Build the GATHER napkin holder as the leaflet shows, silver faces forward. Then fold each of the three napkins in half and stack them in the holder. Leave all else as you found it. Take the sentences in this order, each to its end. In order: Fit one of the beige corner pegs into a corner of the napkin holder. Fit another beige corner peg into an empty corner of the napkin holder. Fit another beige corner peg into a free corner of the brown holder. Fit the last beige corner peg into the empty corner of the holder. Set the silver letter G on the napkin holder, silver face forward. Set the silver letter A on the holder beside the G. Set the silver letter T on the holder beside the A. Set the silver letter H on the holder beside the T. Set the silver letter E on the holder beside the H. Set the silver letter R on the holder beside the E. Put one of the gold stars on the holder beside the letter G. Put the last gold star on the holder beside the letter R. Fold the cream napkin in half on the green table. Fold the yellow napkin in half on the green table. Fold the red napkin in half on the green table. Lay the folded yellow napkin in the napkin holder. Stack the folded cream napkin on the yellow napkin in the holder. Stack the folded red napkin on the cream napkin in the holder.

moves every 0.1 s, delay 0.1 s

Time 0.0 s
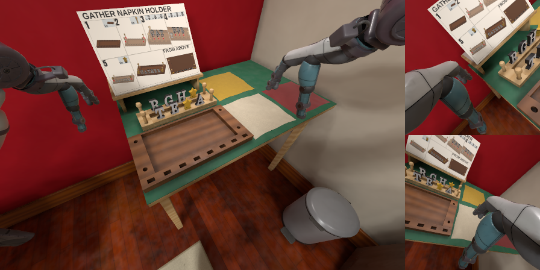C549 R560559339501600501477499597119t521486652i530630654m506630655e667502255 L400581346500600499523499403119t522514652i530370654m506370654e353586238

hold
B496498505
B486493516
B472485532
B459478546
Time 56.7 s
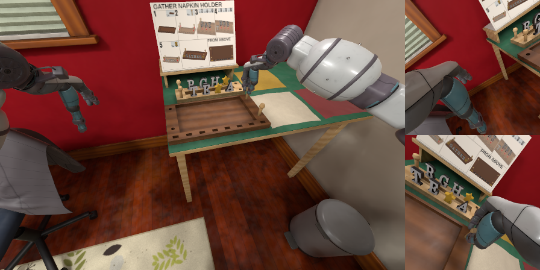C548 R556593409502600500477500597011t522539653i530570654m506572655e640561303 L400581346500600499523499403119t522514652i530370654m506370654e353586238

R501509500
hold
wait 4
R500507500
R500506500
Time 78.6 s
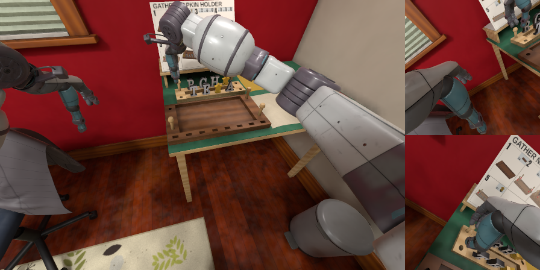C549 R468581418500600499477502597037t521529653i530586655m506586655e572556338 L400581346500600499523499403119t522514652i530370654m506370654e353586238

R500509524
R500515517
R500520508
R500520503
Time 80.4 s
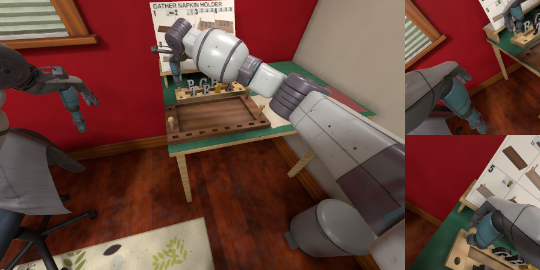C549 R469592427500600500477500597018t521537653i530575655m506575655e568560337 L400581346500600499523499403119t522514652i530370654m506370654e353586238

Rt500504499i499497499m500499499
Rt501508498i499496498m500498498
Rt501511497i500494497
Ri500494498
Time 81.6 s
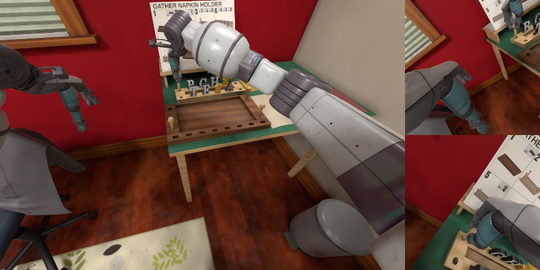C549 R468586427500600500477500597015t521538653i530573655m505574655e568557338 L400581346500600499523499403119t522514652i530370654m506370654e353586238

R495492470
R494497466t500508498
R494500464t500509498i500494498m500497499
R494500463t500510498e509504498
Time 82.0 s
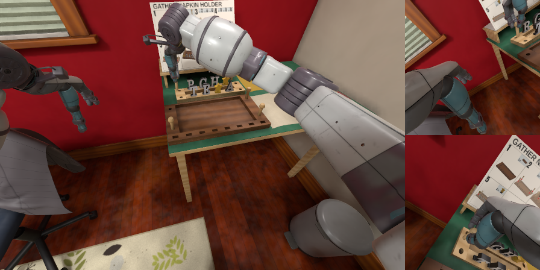C549 R467582418500600500477500597015t521538653i530573655m505574655e571557338 L400581346500600499523499403119t522514652i530370654m506370654e353586238

R494500463e509503498
R493500463m501496498e507503498
R494501465
R494500468
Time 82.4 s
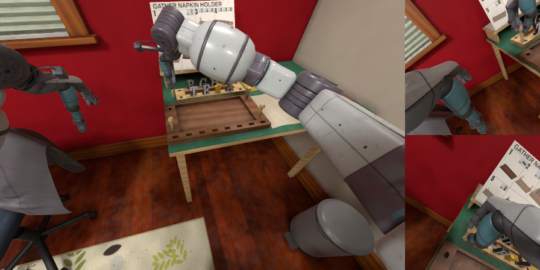C549 R464582401500600501477499597014t521539653i530573655m505574655e575559337 L400581346500600499523499403119t522514652i530370654m506370654e353586238

R495501471
R496502476
R498507484
R498511492
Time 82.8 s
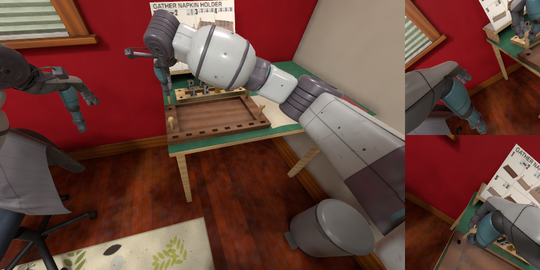C549 R462582389500600500477500597014t521539653i530573655m506574655e576561336 L400581346500600499523499403119t522514652i530370654m506370654e353586238

R499509498
R500504500
hold
hold
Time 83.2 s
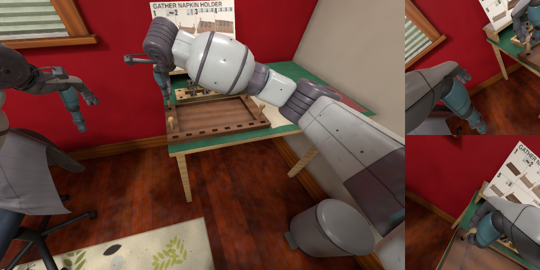C549 R462585387500600500477500597014t521539653i530573655m506574655e576563336 L400581346500600499523499403119t522514652i530370654m506370654e353586238

hold
R499501500
R499502500
R499503500
R499504500500500499500
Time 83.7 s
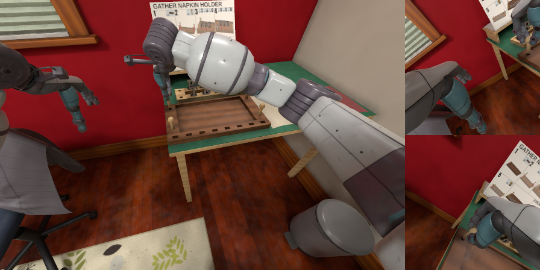C549 R461586387500600500477500597014t521539653i530573655m506574655e576563336 L400581346500600499523499403119t522514652i530370654m506370654e353586238

R499504500
R499503500
R500502500e502498500
R500503500e503498500
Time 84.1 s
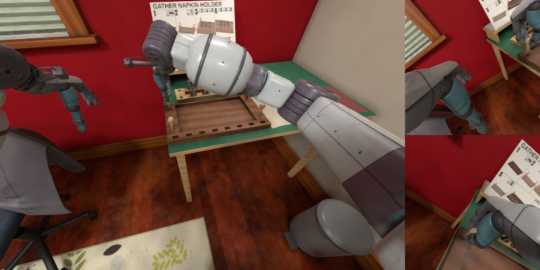C549 R461587387501600500477501597014t521539653i530573655m506574655e575564336 L400581346500600499523499403119t522514652i530370654m506370654e353586238

R501503500
R500504500
R500503500
R500504500
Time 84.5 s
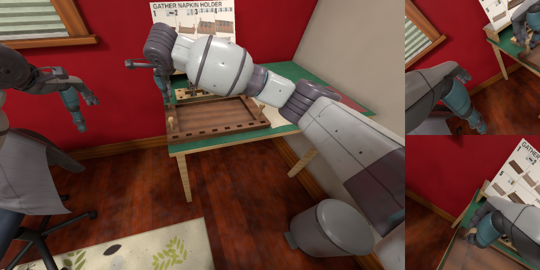C549 R461589387501600500477501597014t521539653i530573655m506574655e576563336 L400581346500600499523499403119t522514652i530370654m506370654e353586238

R500504500
R500503500
R500503500
R500503500
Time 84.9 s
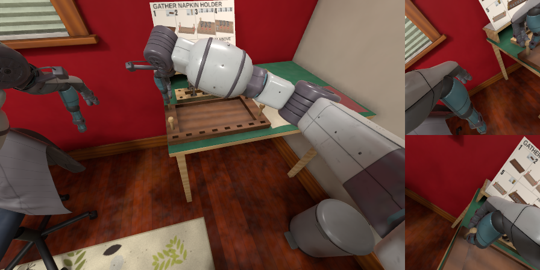C549 R461590387501600500477501597014t521539653i530573655m506574655e576564335 L400581346500600499523499403119t522514652i530370654m506370654e353586238

R500504500
R500503500
R500504500
R500503500t501510497m500496499
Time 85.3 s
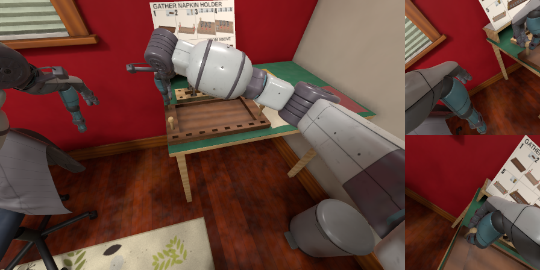C549 R461591387501600500477501597014t521539653i530573655m506574655e576565335 L400581346500600499523499403119t522514652i530370654m506370654e353586238

R500504500
R500503500
hold
hold
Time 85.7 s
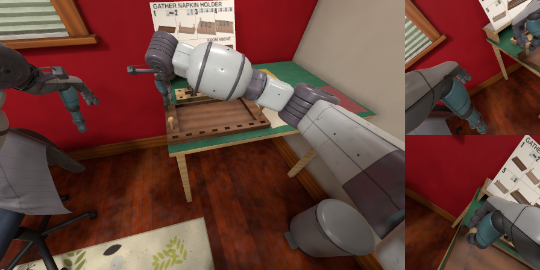C548 R461593387501600500477501597014t521539653i530573655m505574655e576566335 L400581346500600499523499403119t522514652i530370654m506370654e353586238

hold
R500501500t501505499i500497499m500498499
Rt500501500i500499500m500499500
Rt500499500i500501500m500501500
hold
Rt500499500i500501500m500501500
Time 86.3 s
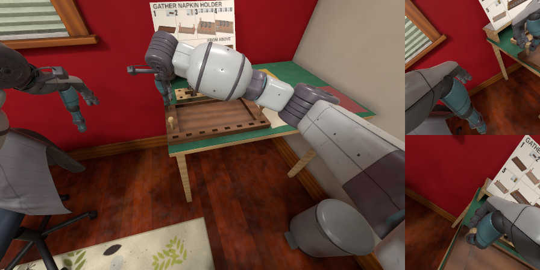C548 R461593387501600500477501597017t521537653i530574655m505575655e576566335 L400581346500600499523499403119t522514652i530370654m506370654e353586238

Ri500502500m500501500
Rt500496500i500505500m500505500
Rt500493500i500509500m500509500
Rt500495500
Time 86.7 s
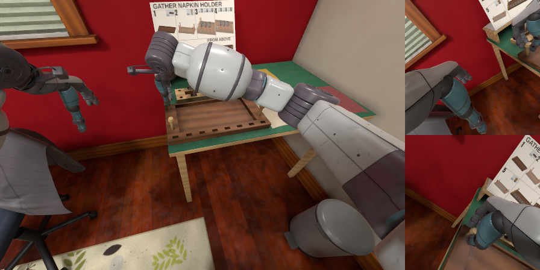C549 R461593387501600500477501597023t521535653i530578655m505578655e576566335 L400581346500600499523499403119t522514652i530370654m506370654e353586238

Rt500498500
Rt501501500m500501499
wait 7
R500494500
R500488500
